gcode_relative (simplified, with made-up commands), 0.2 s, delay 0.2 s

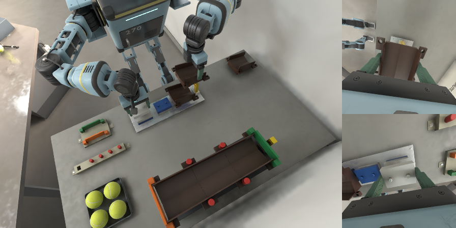R 553 -212 101, 1 1 -100, -1 -100 -1, 79. L 541 82 192, -1 1 -100, 100 -1 -1, 88. Base. Camera 989 -211 794, -44 15 -89, 45 89 -7

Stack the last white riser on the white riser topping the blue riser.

T1 G91 G1 X0.0 Y0.0 Z0.0 A0.0 B0.0 C0.0 S69.6
T2 G91 G1 X0.0 Y0.0 Z0.0 A0.0 B0.0 C0.0 S77.7
